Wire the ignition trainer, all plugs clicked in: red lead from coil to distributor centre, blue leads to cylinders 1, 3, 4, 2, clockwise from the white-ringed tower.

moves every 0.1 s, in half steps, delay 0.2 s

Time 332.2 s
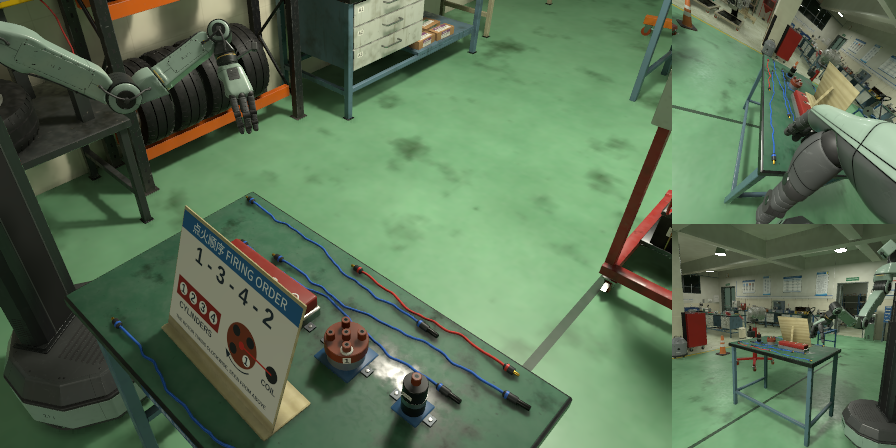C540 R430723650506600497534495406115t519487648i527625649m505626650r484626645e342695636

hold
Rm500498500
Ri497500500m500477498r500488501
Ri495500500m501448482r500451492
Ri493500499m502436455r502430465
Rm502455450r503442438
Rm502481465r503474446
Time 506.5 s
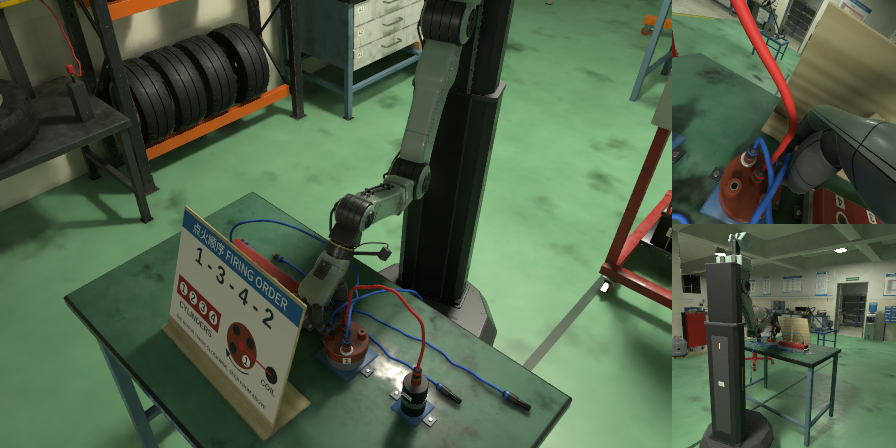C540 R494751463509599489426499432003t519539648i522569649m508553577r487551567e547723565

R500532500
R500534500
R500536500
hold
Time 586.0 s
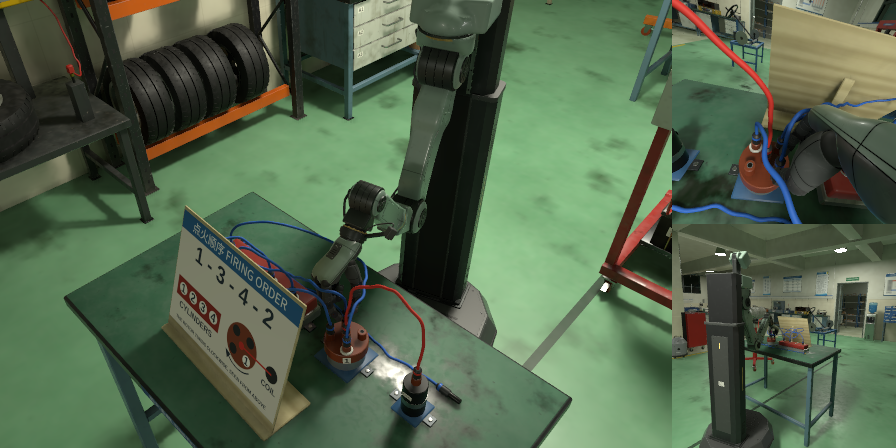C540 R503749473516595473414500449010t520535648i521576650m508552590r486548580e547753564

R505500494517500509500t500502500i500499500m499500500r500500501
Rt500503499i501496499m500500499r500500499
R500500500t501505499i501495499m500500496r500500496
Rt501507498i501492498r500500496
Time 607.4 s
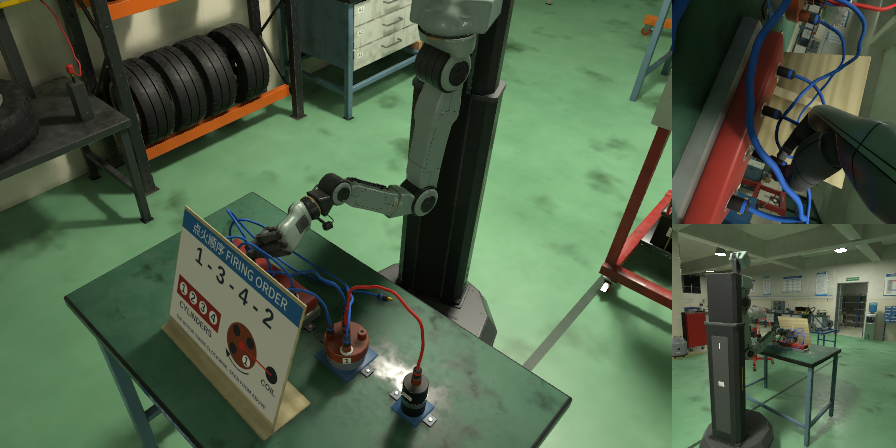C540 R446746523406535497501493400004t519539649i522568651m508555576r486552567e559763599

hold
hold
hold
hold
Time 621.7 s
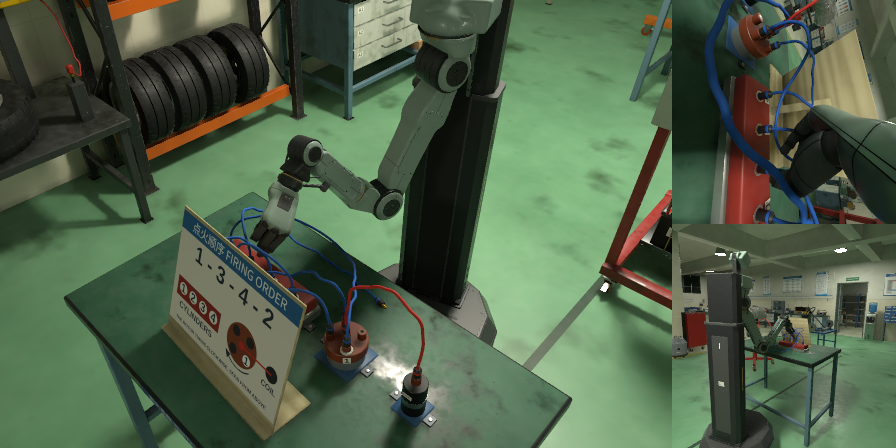C540 R454741524443582499501500400016t520531649i520581650m508552590r486548580e531755584

R500502500
hold
hold
hold
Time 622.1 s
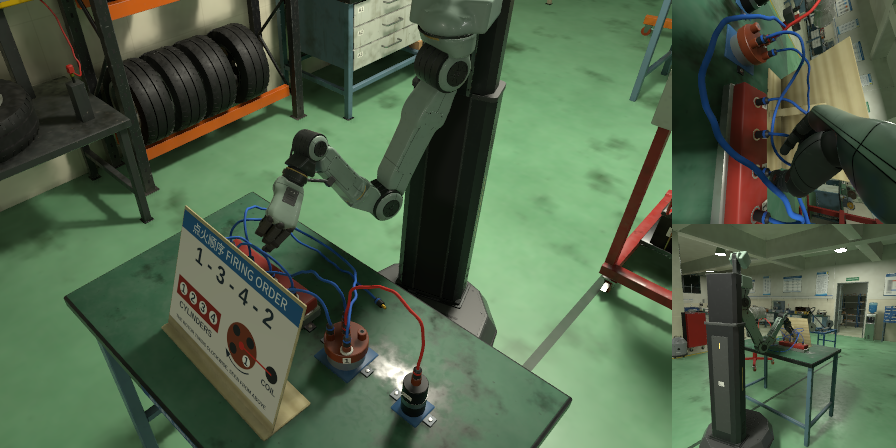C540 R455740524444583500501500400016t520531649i520581650m508552590r486548580e531754584

hold
R507472496499500498500t500499500i500501500
R517444488499502498500
R536434472499504496500
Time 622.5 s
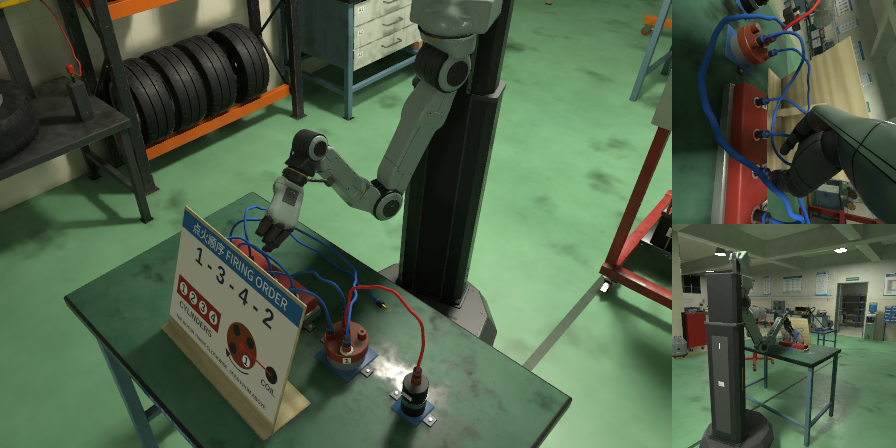C540 R455738524444583499501500400016t520531649i520581650m508552590r486548580e530754583

R551438455498506494500t500499500
R564446443493512496500
R572456434486520496500
R575464431484524495500i499501500
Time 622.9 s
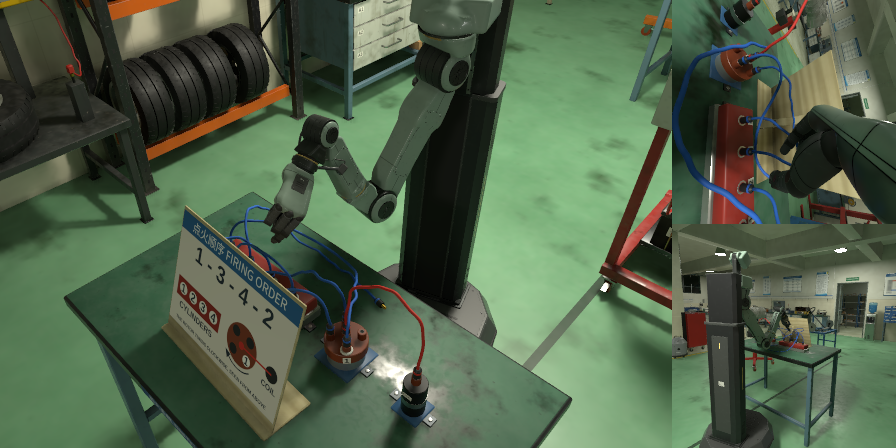C540 R466724515447585500495497400018t520530649i521582650m507552590r486548580e527749572

R575468429485526492500
R575472429484528490500
R575474429483530491500
R575476429480528489500
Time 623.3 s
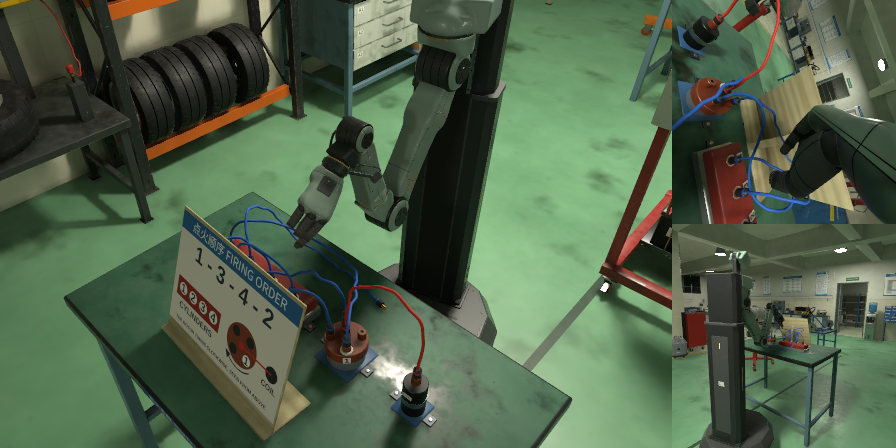C540 R483717499452588500474486404018t520530649i520582650m507552590r486548580e535747559

R577476429480526489500
R577478431481526487500
R578484432483524484500
R582492439483520486500
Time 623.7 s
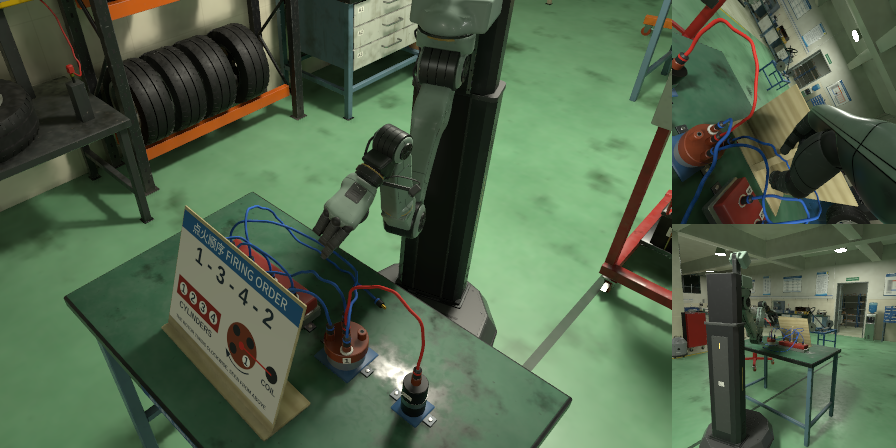C540 R500712484460592497453476415018t520530649i520582650m507552590r486548580e547743548

R587504450483516486500
R588526473485512484500
R581548498487510483500
R563564527488510483500
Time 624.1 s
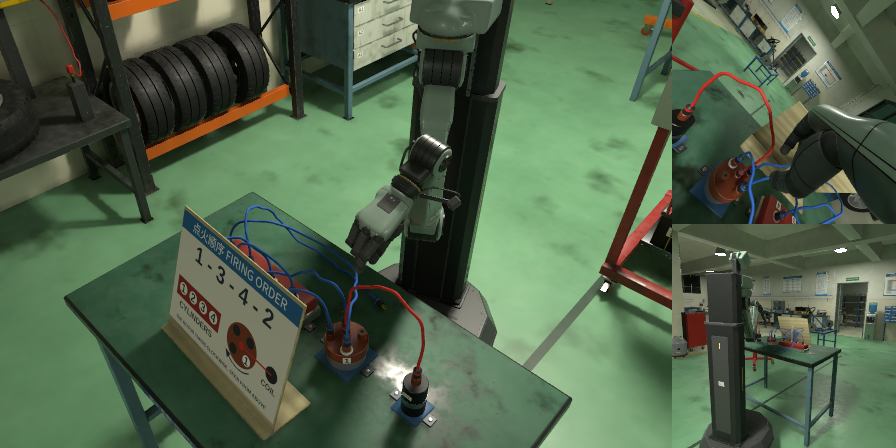C540 R520714473470595490439473426018t520530649i520582650m507552590r486548580e559743544

R543574552489508478500
R526580565490506474500
R515580571491506469500
R510580572493504469500
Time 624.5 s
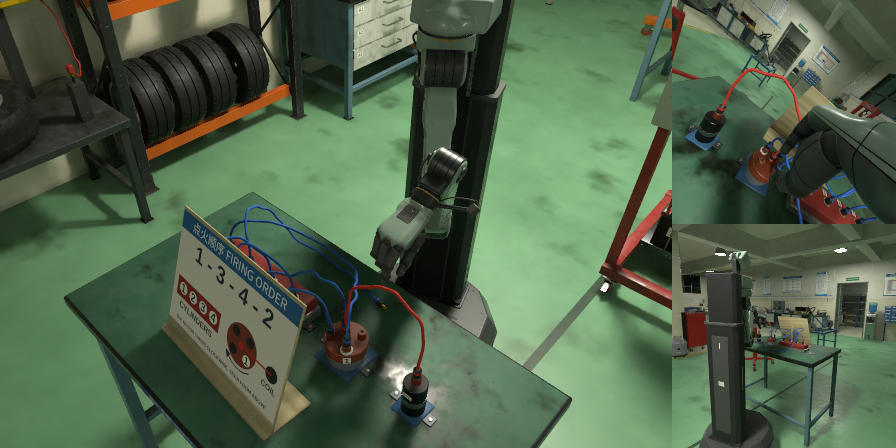C540 R531730482485597483430477432018t520530649i520582650m507552590r486548580e563754561

R506580569496504468500
R505576563501504470500
R500572556505506475500
R496566547503506482500
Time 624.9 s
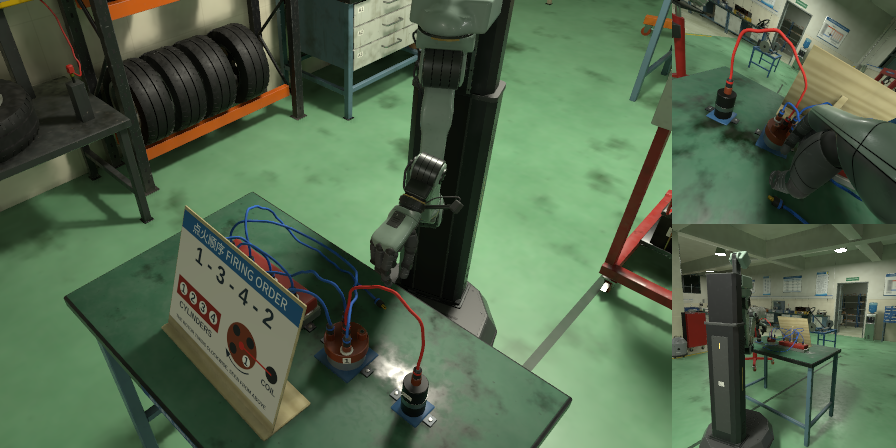C540 R534747497507598480424492436018t520530649i520582650m507552590r486548580e563762584

R491558538499506490500
R483548526498506494500
R479538515
R487522506500502500500
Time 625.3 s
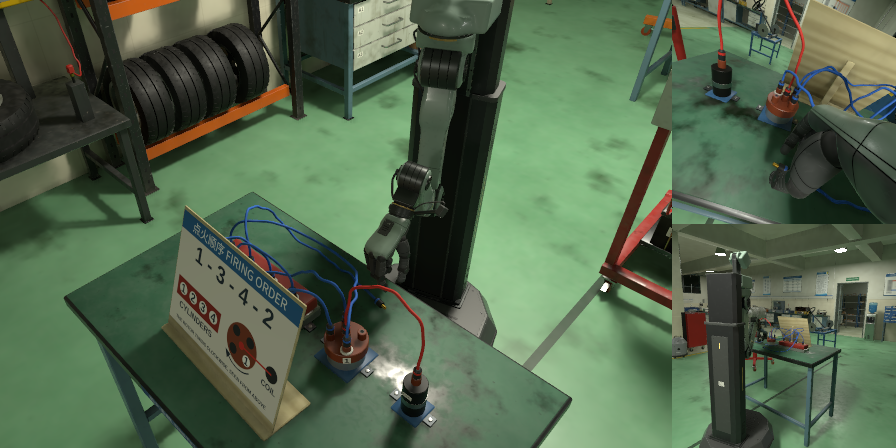C540 R532760506516597479421500439018t520530649i520582650m507552590r486548580e566764599

hold
hold
R500500500
R498504499t500499500i500502500
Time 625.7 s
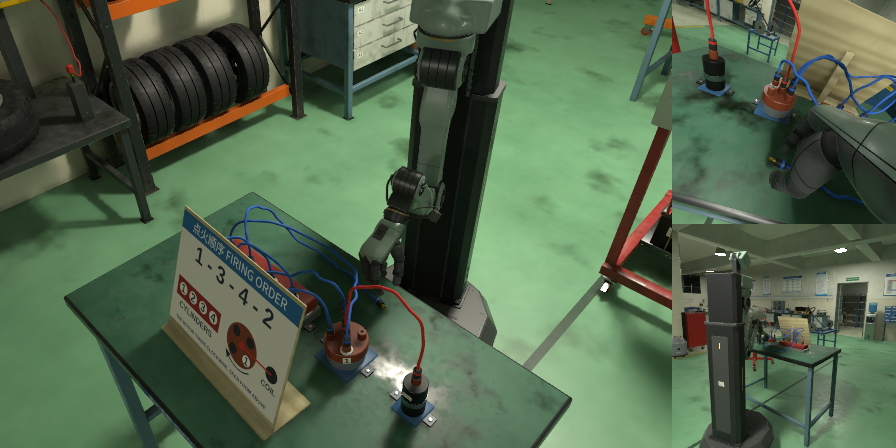C540 R531763507516597479420500440018t520530649i520582650m507552590r486548580e567764602

R484522495500502500500t500497500i500503500
R470540492498504501500t500501500i500499500
R471542494
R482532497i500498500
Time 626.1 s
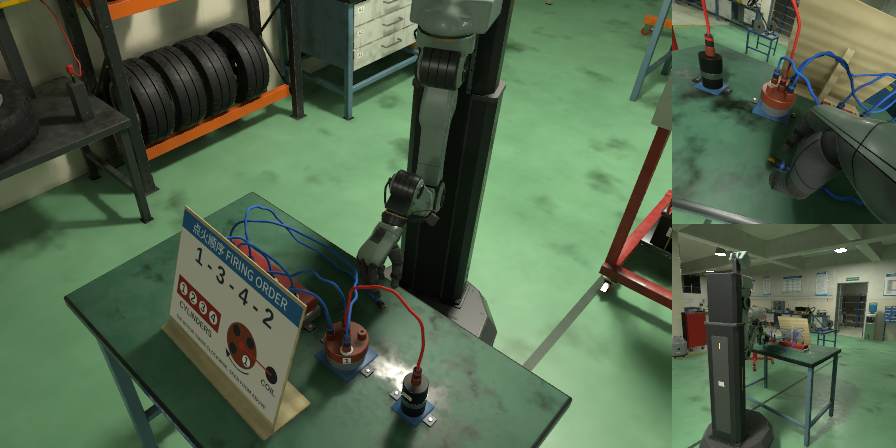C540 R527768505515597479419500441020t520528649i520584650m507552590r486548580e567764603

R491522499i500498500
R495518497t500505499i500494499m500500499r500500499
R498514499t500501500i500498500m500501500r501500500
R498510501t500502500i500497500
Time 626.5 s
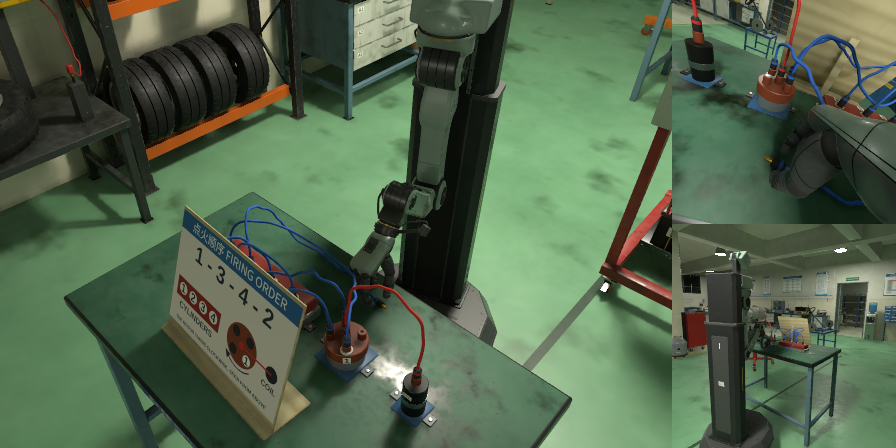C540 R525773505515596478419500441015t520532649i520580650m508552589r486548580e568764605

R499506502t500499500i500501500m500500501
hold
Rt499499500r499500500
hold
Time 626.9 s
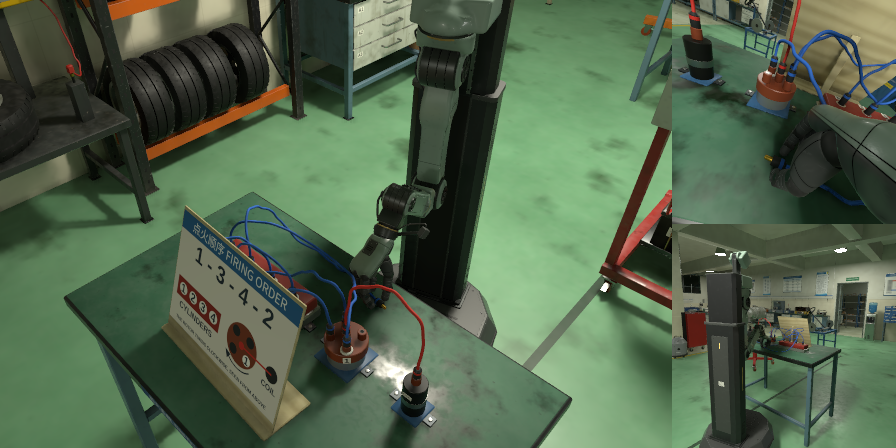C540 R524774505515596478419499441014t521533648i521579650m508552590r487548580e569764606

Ri499500500
R502504499t499503500i500496500
hold
R500504500i500496500
Rt499504500i500496500
Ri500496500
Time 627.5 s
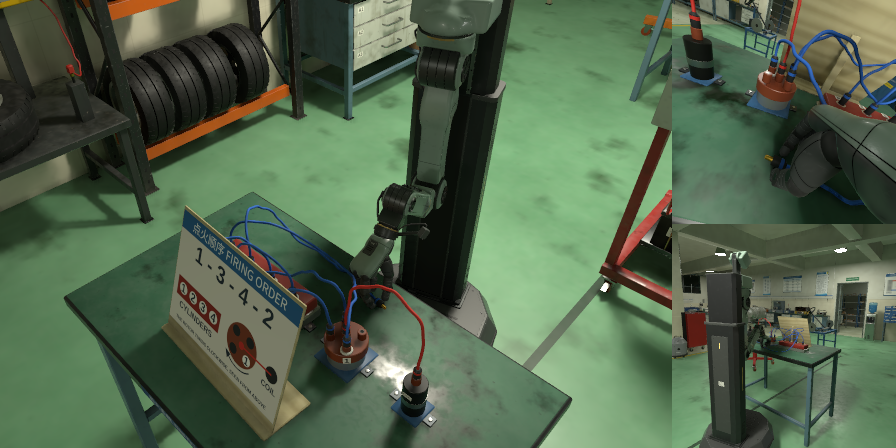C540 R524774505515596478419499441011t520534648i521576650m508552590r486548580e569764606

Rt499504500i500496500
Rt499505500i500496500
Ri500496500
Rt499506500i500499500
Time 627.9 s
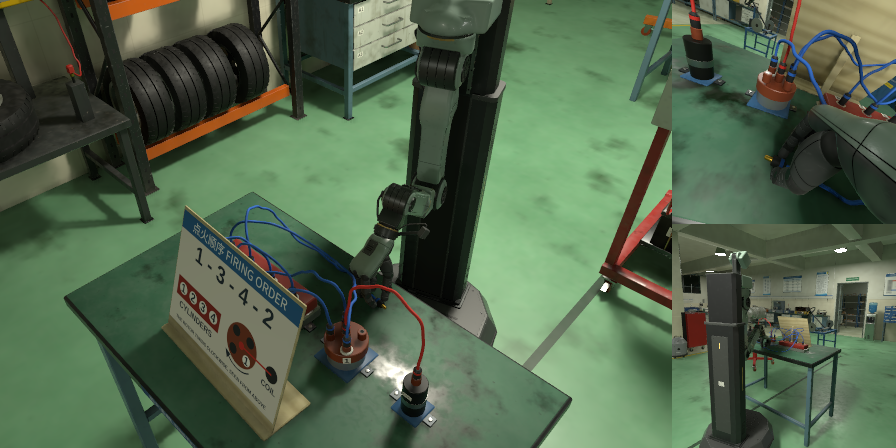C540 R524774505515596478419499441007t520536649i521572650m508552590r486548580e569764606

Rt500512497i502489497m500500498r500500499
Rt501524492i504477491m500500496r500500496
Rt503532487i506469486
Rm500500496r500500496
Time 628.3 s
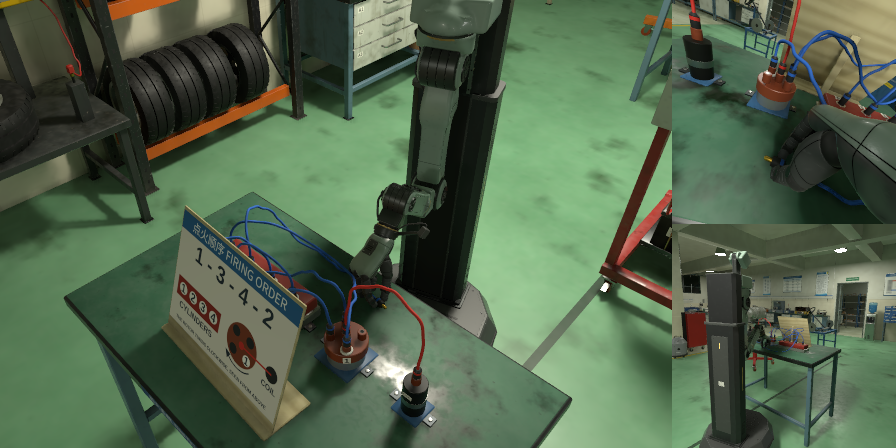C540 R524774505515596478419499441003t520539649i522570650m508552589r486548579e569764606

Rm500500496r500500497
Rr500500497
Rm500500496r500501497
Ri506469486m500500496r500501497
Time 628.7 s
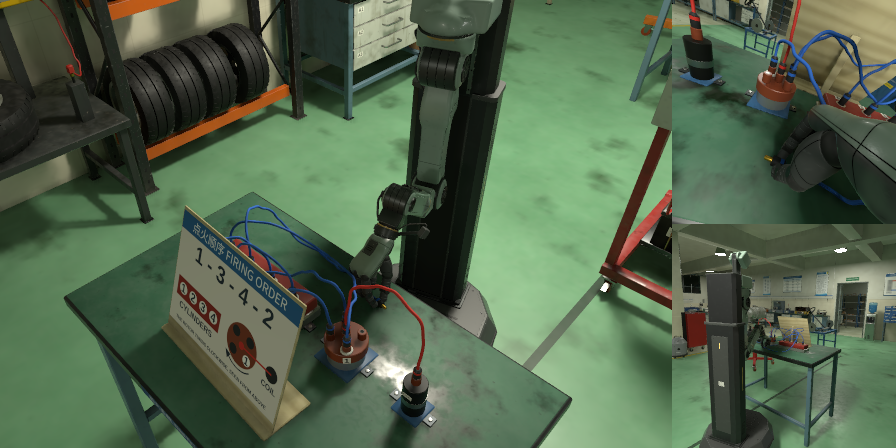C540 R524774505515596478419499441002t521540649i521569650m508553583r486548574e569764606

hold
Rm500500497r500501497
Rm500501497
R504502499
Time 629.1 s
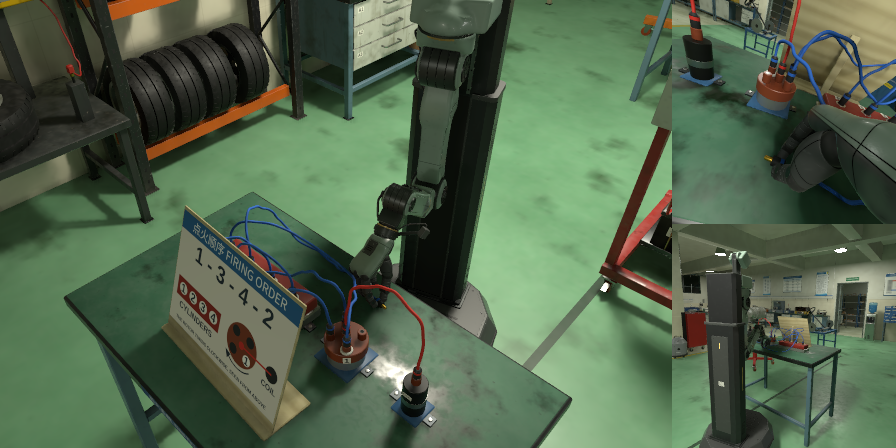C540 R524774505515596478419499441002t521540649i521569650m508553579r486549571e569764606

R518482497502500501500m500501498r500502498
R535462491506498505500
R548454485510494512500t502528490i505472488
R553458482514490519500t503531488i506469486
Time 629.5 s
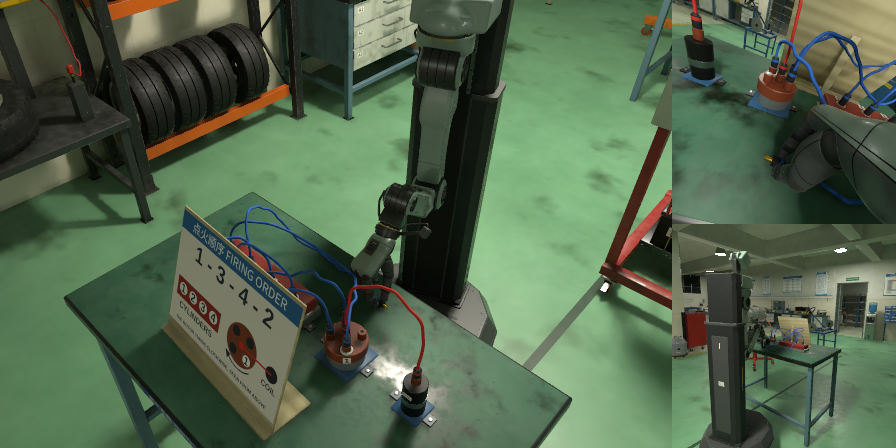C540 R527772504514597479419499441002t520540649i521569650m508554576r486551568e568764604

R547470482518486524500
R537482485520484525500
R531486486521484527500t504530488
R529488487521484527500
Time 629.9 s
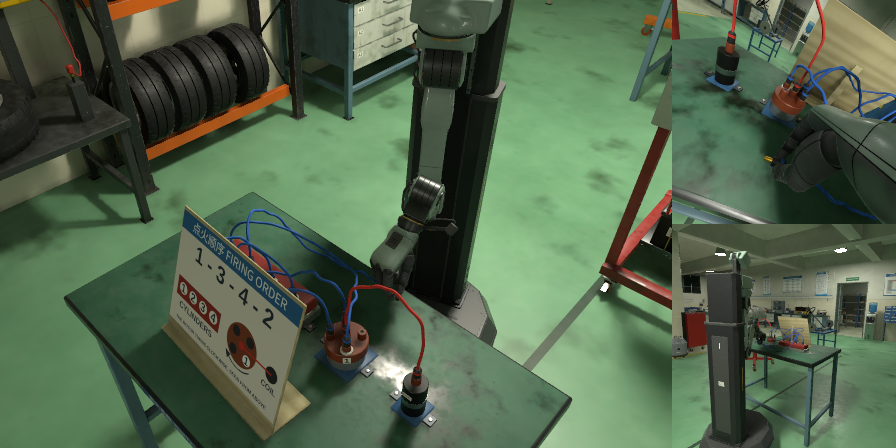C540 R537764501500600491425493434002t519540648i522570650m508554576r486552567e567764595

R529490487521484527500
R528492487519484528500
R528492487519484528500
R527490486518484526500
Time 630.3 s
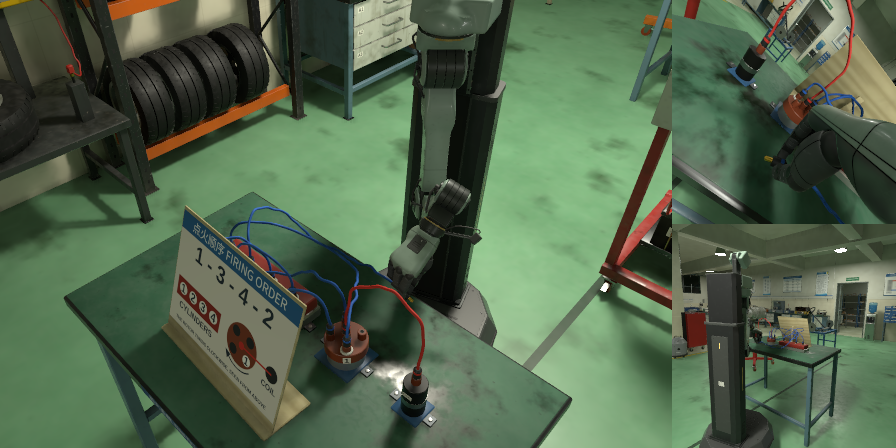C540 R542761499478597505435489425002t519540648i521570650m508554576r486552567e569763588

R524488484519484528500
R524486482518486530500
R522478475518486530500
R515472468516488531500t503527490i505471488
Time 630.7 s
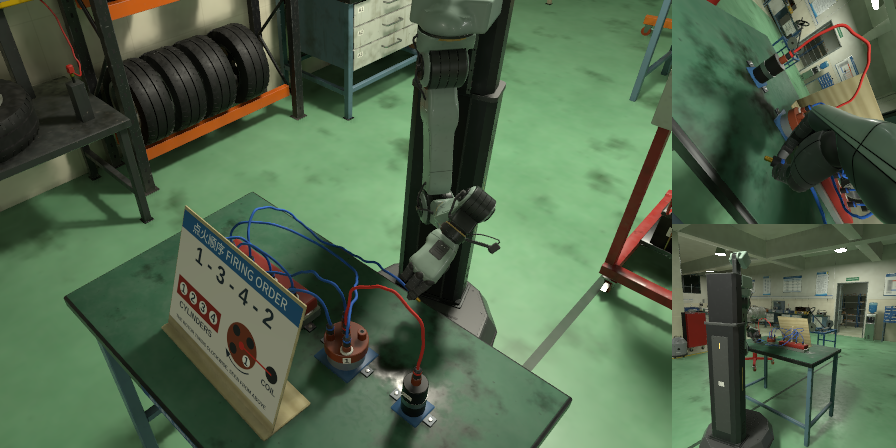C540 R547759496456589514447487416002t519540648i521570650m508554576r486552567e573761583

R503466463514490531500t503526491i505473489
R492460461510494534500t502519494i503480492m500500499
R480458456509498535500t502514496i502484494
R471458454509502535500t502516495i503483494
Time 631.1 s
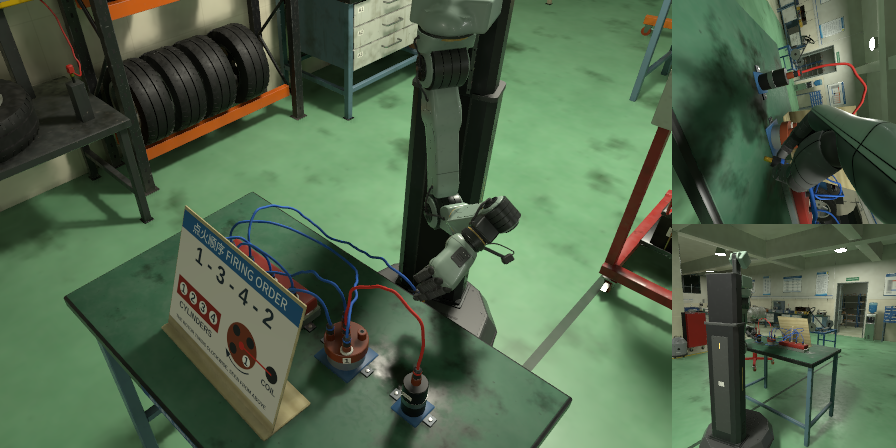C540 R548751489435573519458486411002t519540649i522570651m508554576r486552567e577759574

R460458450510502534500t502520494i503480493
R448462447512500534500t502523492i503477491m500500501
R438470446516496533500t503525491i504474489
R430482448521490527500t503528489i505471487
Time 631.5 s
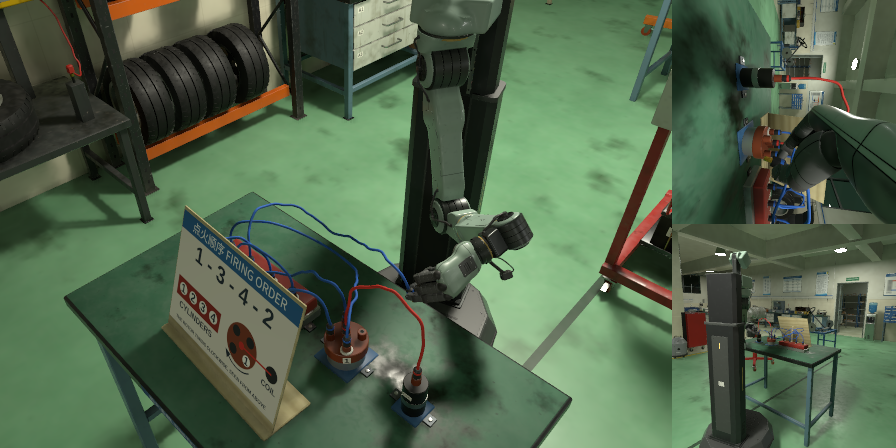C540 R540741479418552525461482410003t519540649i521570651m508554575r486552567e579755564

R427498453525486520500t504531488i505469485
R427510460523486514500i500469485
R436524467517488507500t508529488
R448534474511490503500t509530488
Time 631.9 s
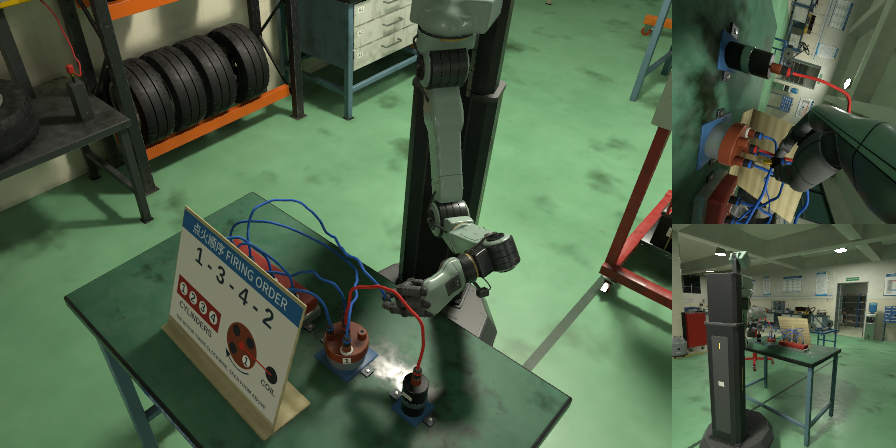C540 R525737468409531527469491405001t516541648i523569651m508554576r486552567e574753559

R470542484
R488542495502496499500
R498526501t504528490i505472488
Rt503525491i505475490
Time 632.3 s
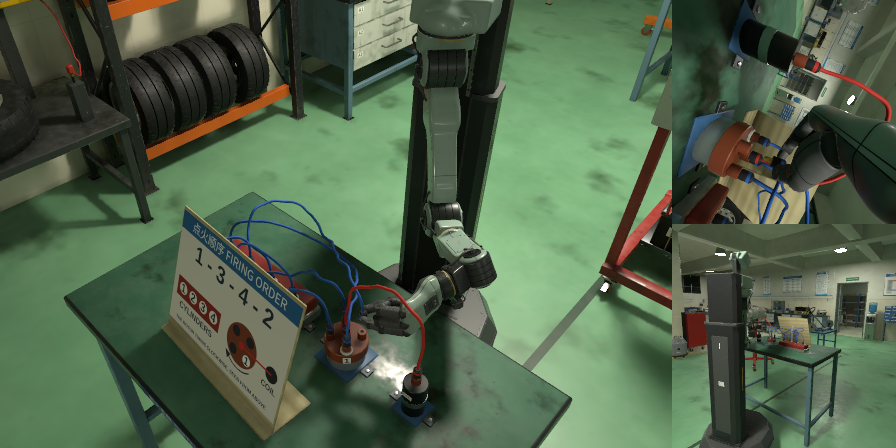C540 R515744462407527524474498403002t520540649i521569650m508554576r486552567e571753560

R500502500500498500500t503527490i505474489
R498502501t502520493i504480492m500500499
Rt501514496i503485495
hold
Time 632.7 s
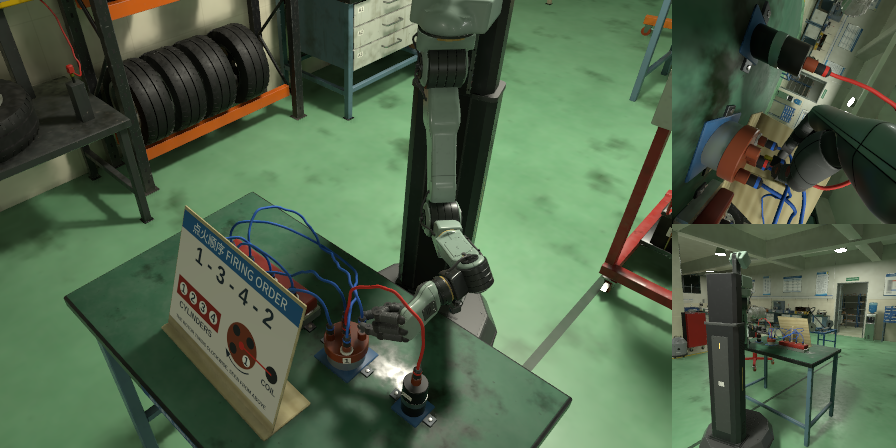C540 R515746462406526523475499403002t521540649i521569651m508554576r486552567e571753561

hold
hold
hold
hold
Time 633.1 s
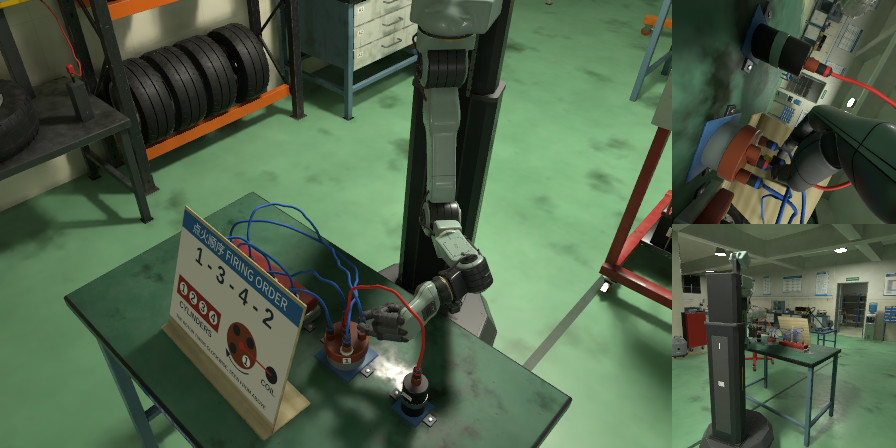C540 R515746463406526523476499403003t521540649i522570651m508554575r486552567e571754561

hold
hold
hold
hold
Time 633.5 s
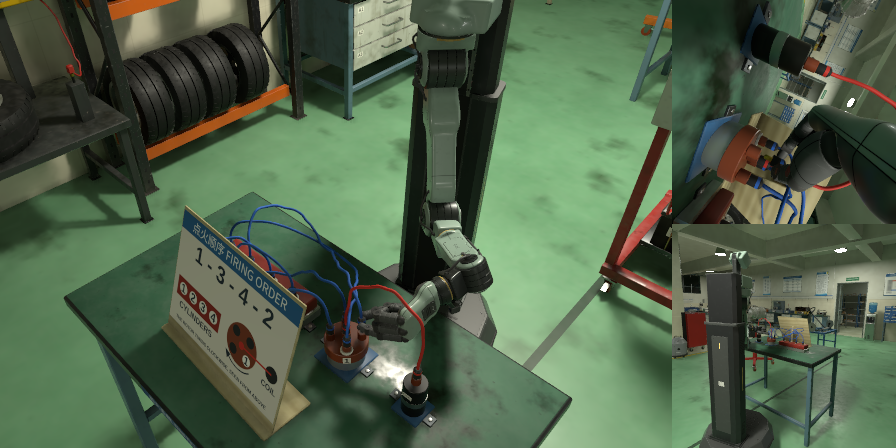C540 R515746463406527523476498403003t521539649i522570651m508554575r486552567e571754561

hold
hold
hold
hold
Rt500515495i502484494m500500501
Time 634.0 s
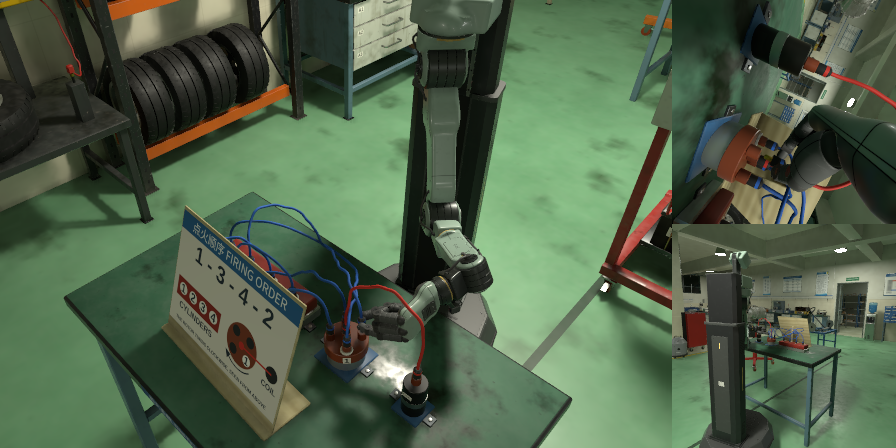C540 R515746463406527523476498403003t521540649i522570651m508554575r486552567e571754561

hold
hold
hold
hold
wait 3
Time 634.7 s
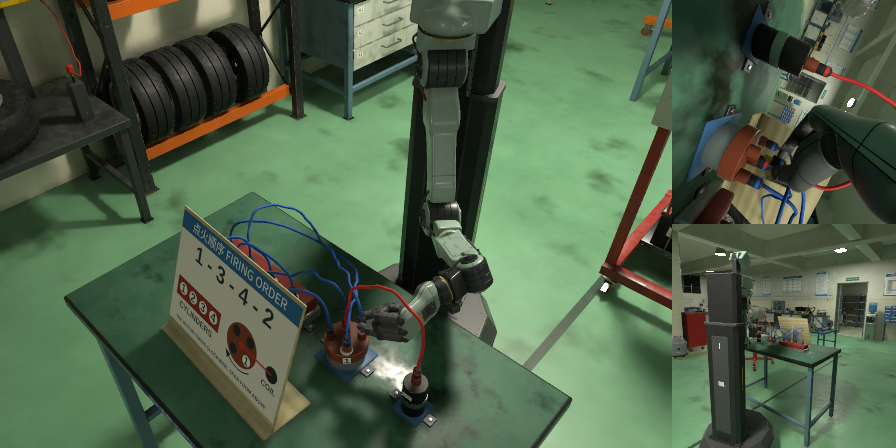C540 R515746463406527523476498403003t521539649i522570651m508554576r486552567e571754561

hold
hold
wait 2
Rt499515496
hold
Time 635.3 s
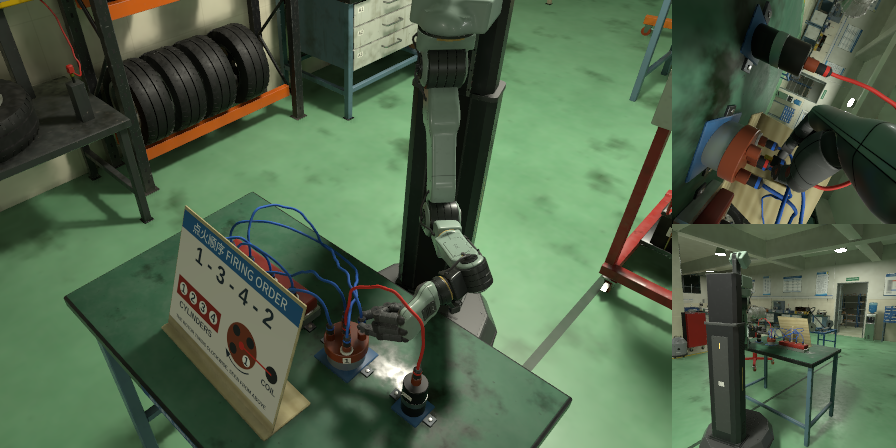C540 R515746463406527523476498403003t521539649i522570651m508554576r486552567e571754561

hold
hold
hold
hold
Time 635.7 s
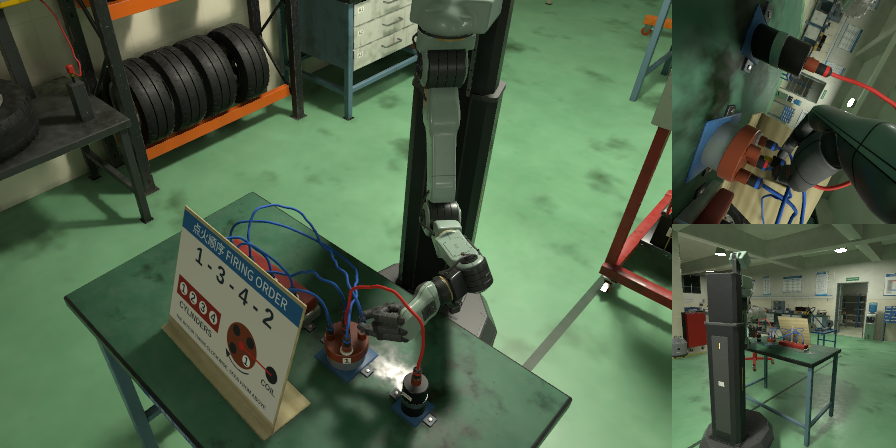C540 R515746463406527523476498403003t519539649i522569651m508554576r486552567e571754561

hold
hold
hold
hold
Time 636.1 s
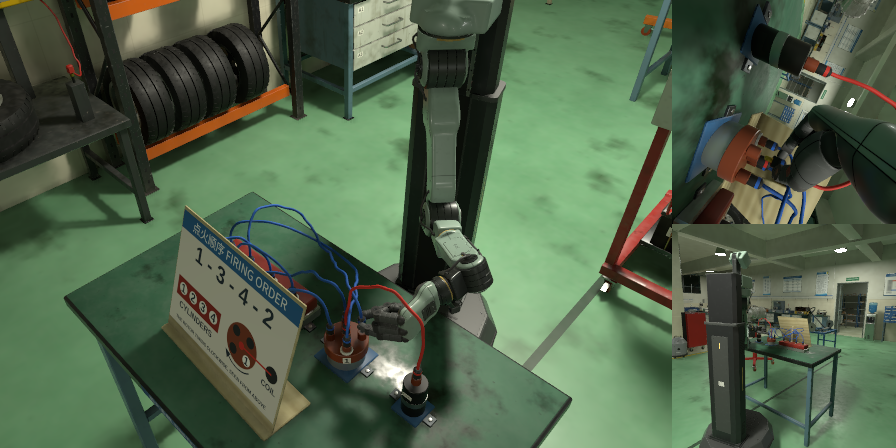C540 R515746463406527523476498403003t519539649i522569651m508554576r486552567e571754561

hold
hold
hold
hold
hold
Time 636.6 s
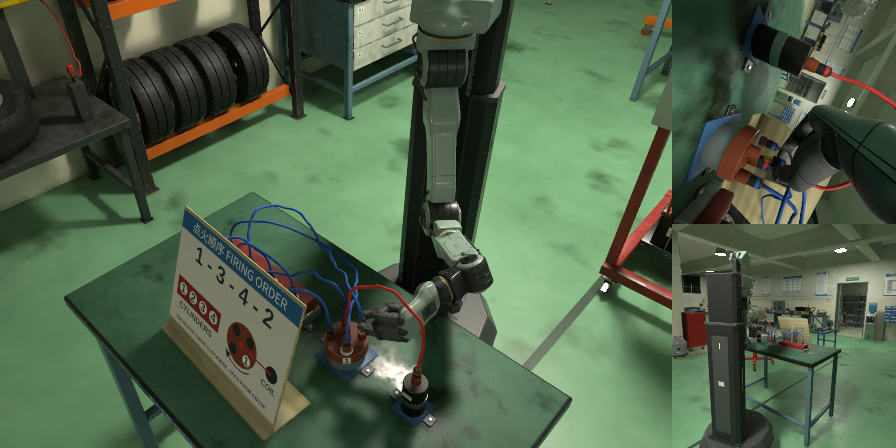C540 R515746463406527523476498403003t519539649i522569650m508554576r486552567e571754561

hold
hold
hold
R502504499499500504500
R504508499499500509500
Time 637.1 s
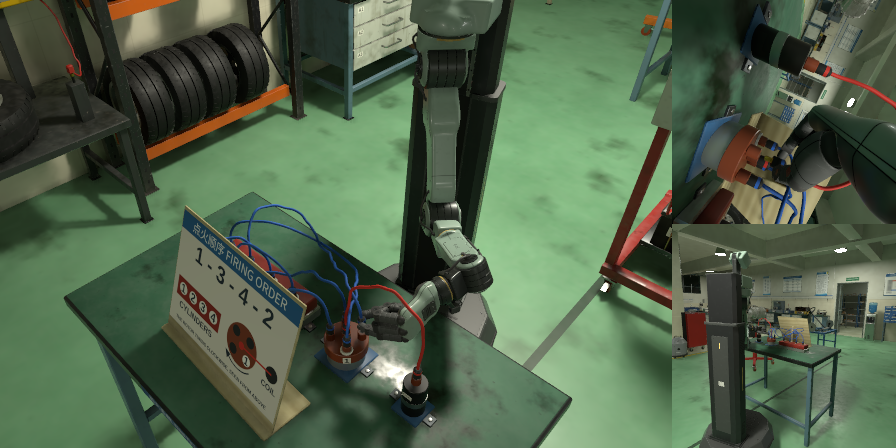C540 R515746463406527523476498403003t519539649i522569650m508554576r486552567e571754561

R502510501499500509500
R501510502t502516495
R500508500
R500508500t502518495i503482494
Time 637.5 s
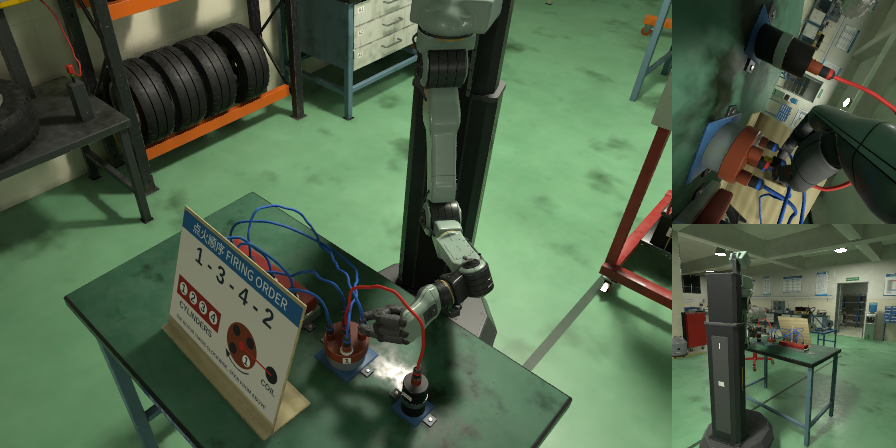C540 R515748463405522523476496403003t519539649i522569650m508554576r486552567e571754562

R500508500t501515496i502485495
R500508500
R500508500
R500510500
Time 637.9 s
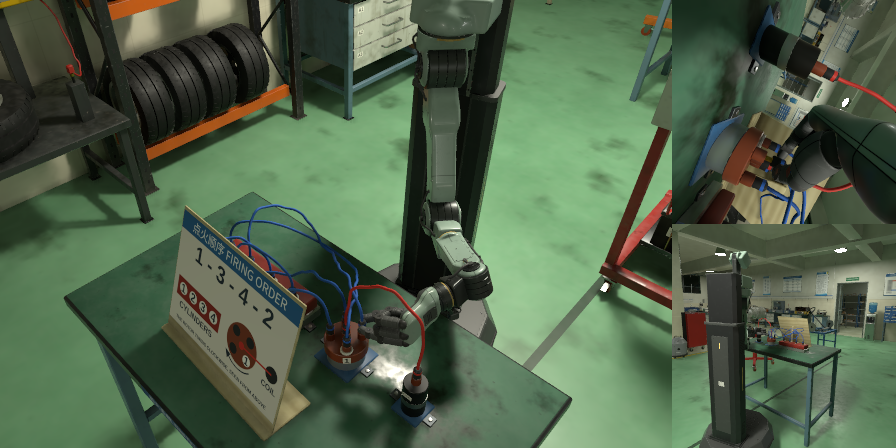C540 R515750462405522523476496403003t519540649i521570651m508554576r486552567e571754562

R500512500t502517495i503482494
R500512500t504520493i504479492
R500510500t504523492i504476490
Rt505526490i505473488
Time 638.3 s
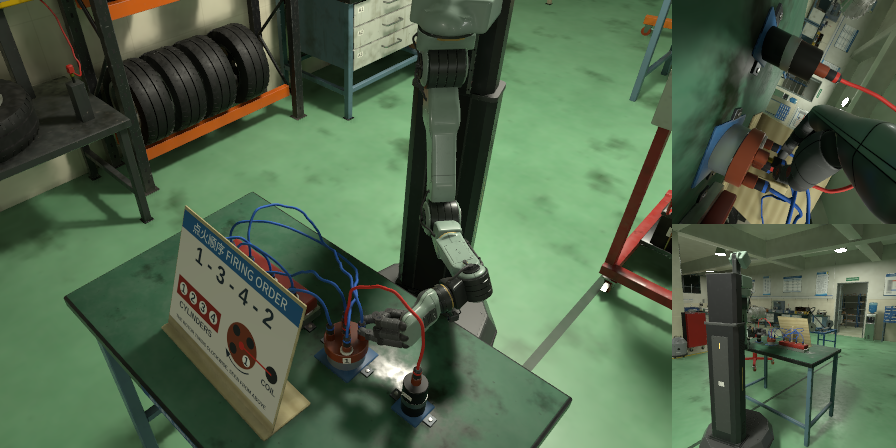C540 R515751462405522523476496403002t518540649i521570651m508554576r486552567e571754563

Rt506528489i506470486
Rt506530488i506468485
hold
R500504500
R500502500t505527490i505472488
Rt502512496i502487495
